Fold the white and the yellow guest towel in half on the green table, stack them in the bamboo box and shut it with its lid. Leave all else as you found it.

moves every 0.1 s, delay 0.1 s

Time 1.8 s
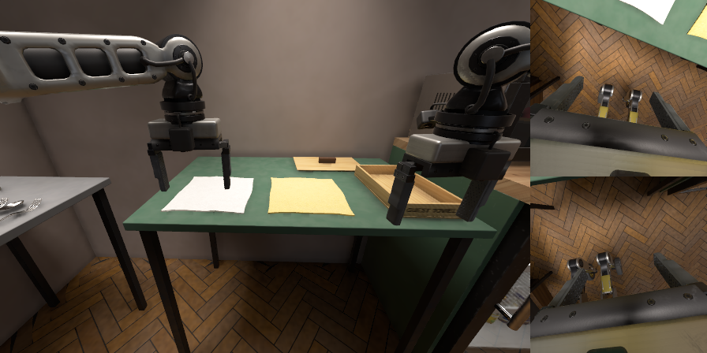C524 R566548314500600500600500507110e610493257 L467545338500600500600500508110e419501285 E496524

hold
R500498500 L500498500
R500492500e500492500 L500492500e500492500
R500485500e500484500 L500485500e500484500
R500479500e500480500 L500479500e500480500
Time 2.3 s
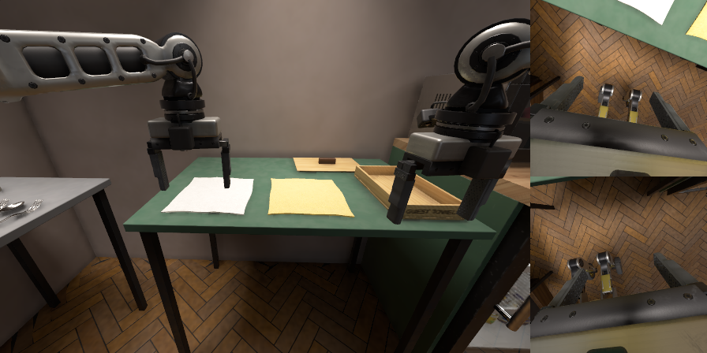C524 R566547314500600500600500507110e609494257 L467545338500600500600499508110e419502285 E496524

R500475500e499479499 L500475500e501479500
R500477500e499479500 L500477500e501479500
R500479500e500479500 L500479500e500479500
R500479500e500479500 L500479500e500479500
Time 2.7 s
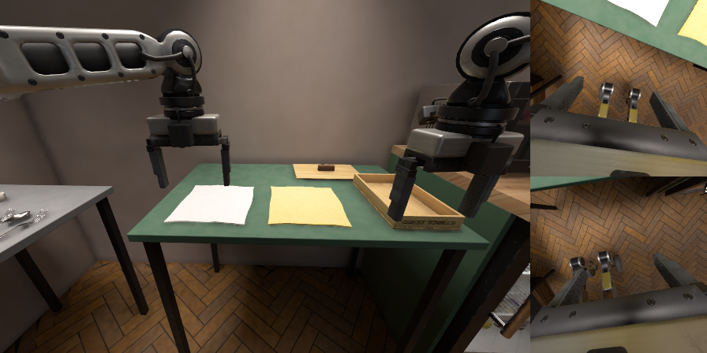C524 R566546314500600500600500507110e609494257 L467543338500600500600500508110e419502285 E496524

R500479500e500479500 L500479500e500479500
R500479500e500479500 L500479500e500479500
R500480500e500479500 L500480500e500479500
R500481500e500480500 L500480500e500480500
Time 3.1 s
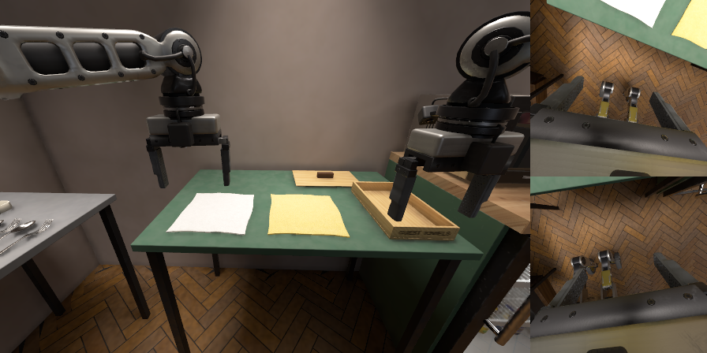C524 R566546314500600500600500507110e609494256 L467543338500600500600500508110e419502285 E496524

R500481500e500481500 L500481500e500481500
R500483500e501482501 L500484500e499482500
R500489500e501484501 L500489500e498484501
R500496500
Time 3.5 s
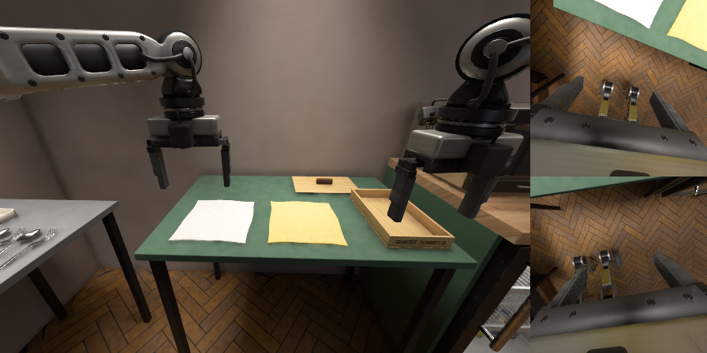C524 R566547314500600500600500507110e609494257 L467544338501600500600499508110e419502285 E496524

hold
hold
hold
hold
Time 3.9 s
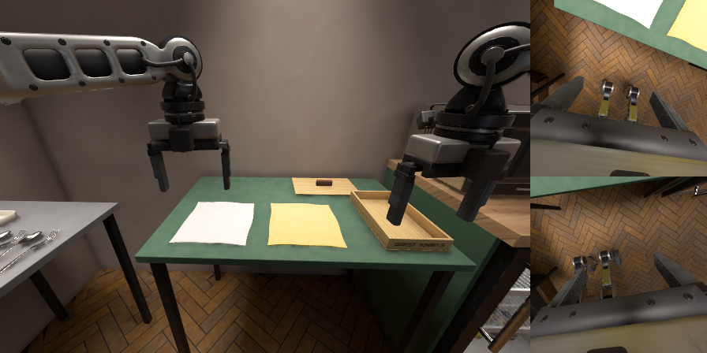C524 R566548314500600500600500507110e610493257 L467545338500600500600500508110e419501285 E496524

B502500501
B511500505
B525500512
B534501516
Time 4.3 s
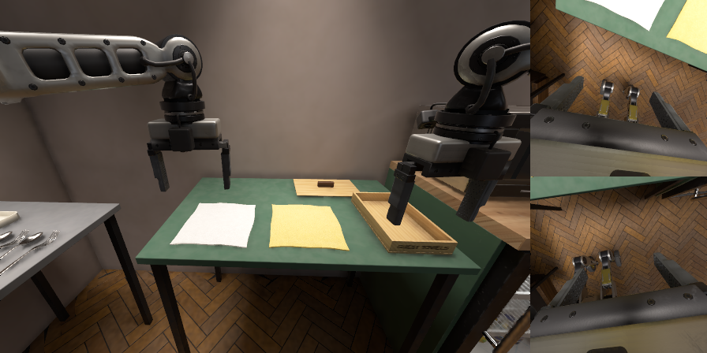C524 R566547314500600500600500507110e610493256 L467545338500600501600500508110e419501285 E495524

B533501515
B521500510
B510500503
B513500500
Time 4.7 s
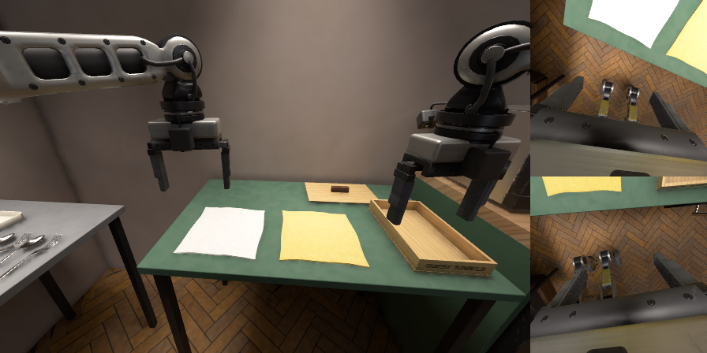C524 R566548314500600500600500507110e610493256 L467545338501600500600499508110e419501284 E496524

B526500499
B540500500
L500502503 B551500500
B557500500
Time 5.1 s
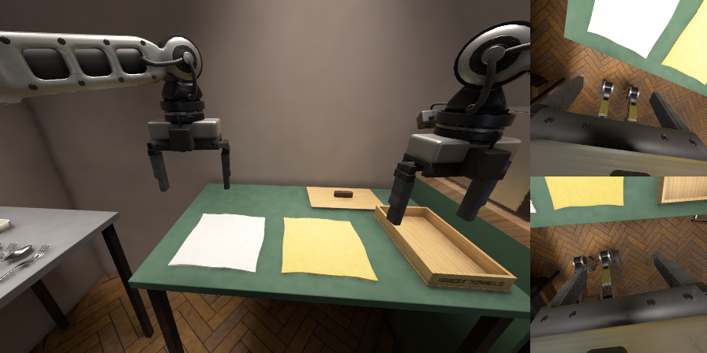C524 R566547314500600500600500507110e610493254 L467545338500600500600500508110e419501282 E496524

B558500499
B555500499
B549500500
B538500500
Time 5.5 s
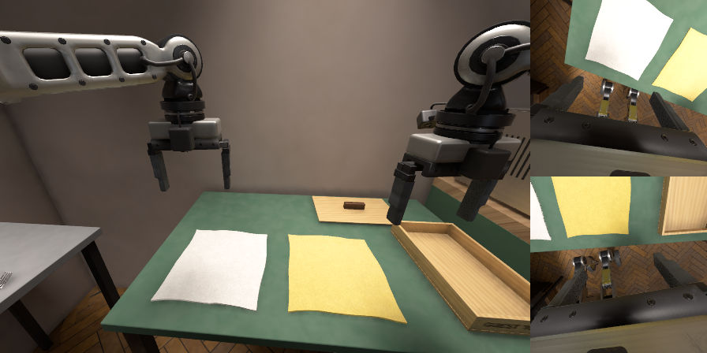C524 R566548314500600500600500507110e610493256 L467545338500600500600500508110e419501285 E496524

B525500500
B511500499
B508500490
B518499474
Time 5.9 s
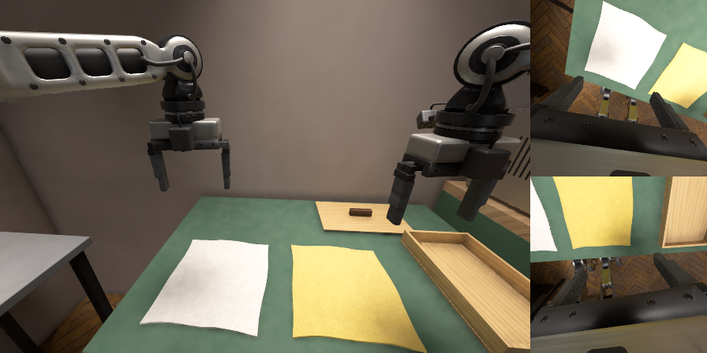C524 R566547314500600500600500507110e609493257 L467545338501600500600499508110e419501284 E496524

R501501501 B532498459
L501502504 B538498452
B535499457
B523500472
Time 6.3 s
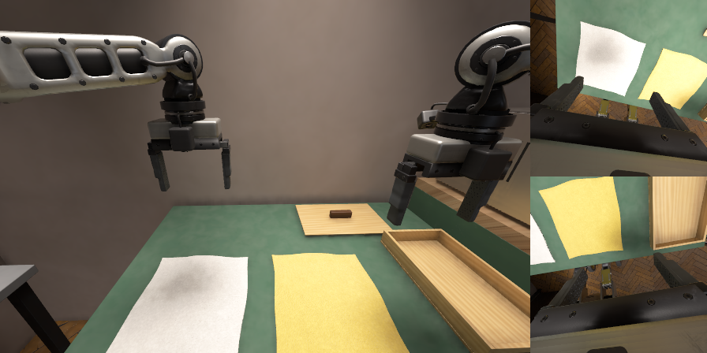C524 R566548314500600500600500507110e609493256 L467545338500600500600500508110e418501281 E496524

hold
R499499499 L499499498
hold
L500500500
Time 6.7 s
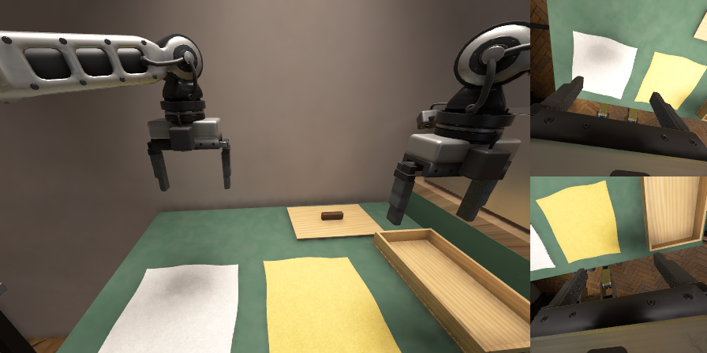C524 R566547314500600500600500507110e610493257 L467545338500600500600500508110e419501286 E496524

hold
hold
E500501
E493514
E479541
